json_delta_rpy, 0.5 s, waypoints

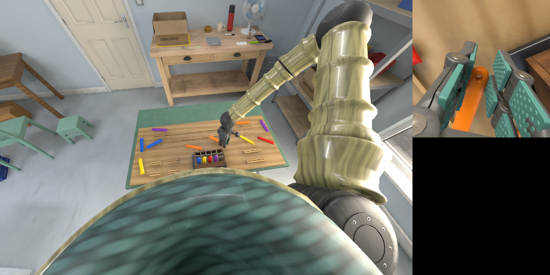R 545 -256 62, -2 0 -100, -66 75 1, 21. Base. Head -15 57. Camera 118 -20 848, 53 -14 -83, -26 -97 0

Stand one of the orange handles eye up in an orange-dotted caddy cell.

{"arm": {"position": {"x": -7.0, "y": 16.7, "z": 73.9}, "rotation": {"roll": -6.0, "pitch": 30.0, "yaw": -17.3}, "grip": 0.00}}
